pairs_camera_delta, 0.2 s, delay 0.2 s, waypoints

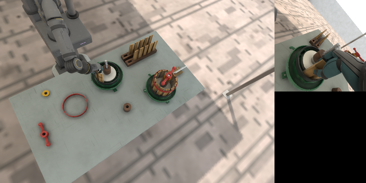R -248 -116 948, -13 36 92, 83 -47 30, 7, tips 13 29 104, 21 48 106, 5 49 105. Base. Camera 1775, 13 -38 -92

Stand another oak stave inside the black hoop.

position x=-1 y=+3 z=+8 rotation rx=-0.1 ry=+0.0 rz=+0.0 grip=-7 thumb thumb_x=+1 thumb_y=+8 thumb_z=-2 index index_x=-1 index_y=-5 index_z=-2 middle middle_x=+0 middle_y=-3 middle_z=-2 | base forward=+0 left=+0 turn_left=+0.0
